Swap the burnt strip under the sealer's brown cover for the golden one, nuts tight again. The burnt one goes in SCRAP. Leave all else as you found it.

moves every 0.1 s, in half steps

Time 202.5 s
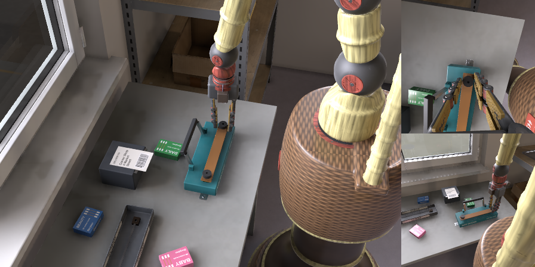C546 R513819568500600500598500482034e542650552

R501498501500628500500
R501498501501628499500
R503496500501628499500
R503498500500630500500
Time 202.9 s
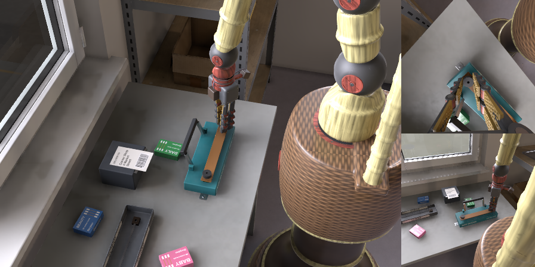C546 R513819568500600500548500412026e541650552

R503498500500630500500
R503496500500630500500
R503496500500628500500
R501496499500628500500
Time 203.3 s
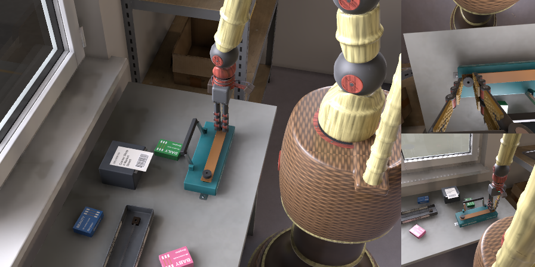C546 R513819568500600500462500407026e541650553

R501496499501628499500
R501496499501630499500
R501498499500630500500
R501498499500630500500
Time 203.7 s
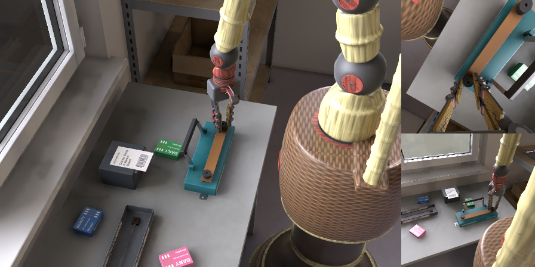C546 R513819568500600500404500471026e541650553

R501498499500628500500
R501498499500628500500
R501498499501628499500
R501498499501630499500
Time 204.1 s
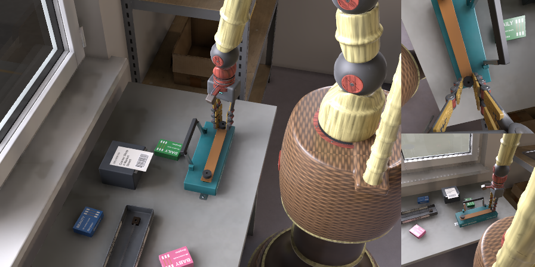C546 R513819568500600500417500556026e540650553

R501498499500630500500
R501498499500630500500
R501498499500624500500
R501498499500602500500
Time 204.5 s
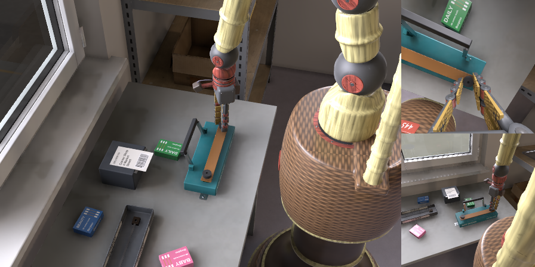C546 R513819568500600500490500600026e540650553

R501498499500574500500
R501498499500540500500
hold
hold
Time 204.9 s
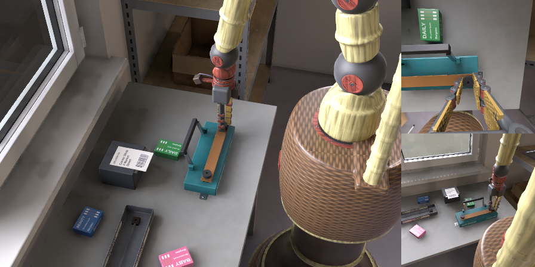C546 R513819568500600500525500597026e540650553

hold
R503498500500496500510
R503498500500490500508
R503498500500474500500
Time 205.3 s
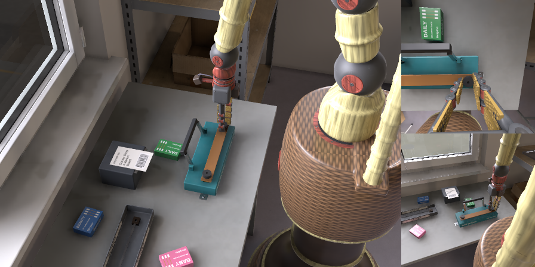C546 R513819568500600500520500598027e540650553

R503498500500450500500
R501496499500418500500
R501496499500390500500
R500496500500374500500
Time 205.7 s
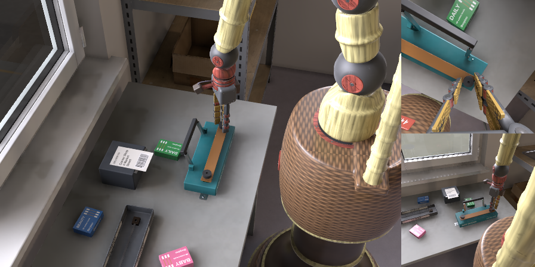C546 R513819568500600500461500592034e540650552

R501498501499372501500
R501498501499372501500
R503498500499372501500
R501496499501370501500
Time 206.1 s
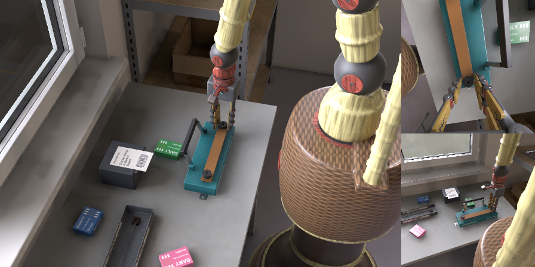C546 R513819568500600500404500528034e541650553

R501496499500370500500
R503496500500372500500
R501498501500372500500
R501498501499372501500
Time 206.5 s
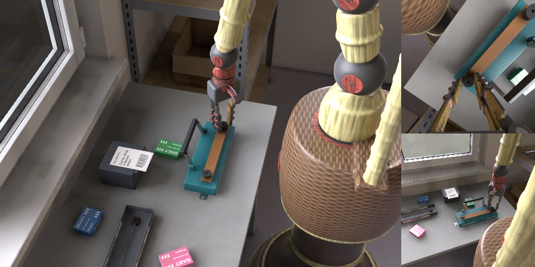C546 R513819568500600500418500443034e541650552

R501498499500372500500
R501496499500372500500
R501496499500370500500
R501496501499370501500
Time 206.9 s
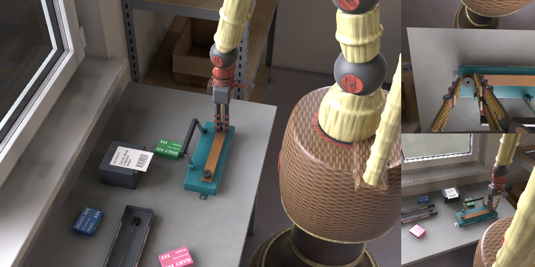C546 R513819568500600500492500400034e541650552

R501498501499372501500
R501498499500372500500
R501498499500372500500
R501498499501370501500
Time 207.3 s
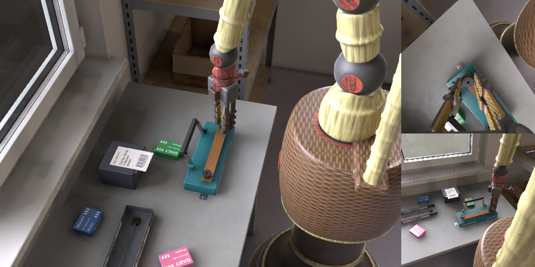C546 R513819568500600500572500431034e541650552

R501498499500372503500
R503496497500372500500
R501496499500372500500
R500496500500370500500
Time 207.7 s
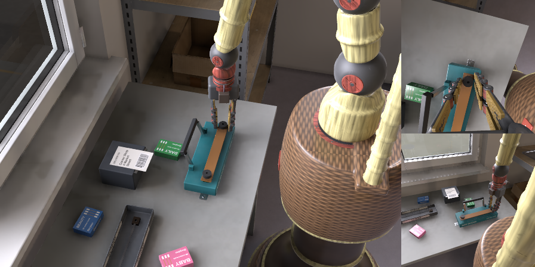C546 R513819568500600500599500512034e541650552

R501498499500376500500
R503498500500398500500
R503498500499428501500
R503496500499460501500
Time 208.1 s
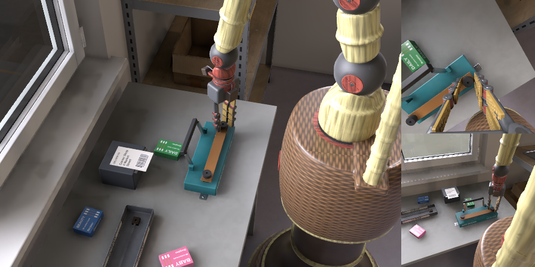C546 R513819568500600500572500569034e541650552

R501496499
hold
hold
hold
R503498500500504500478
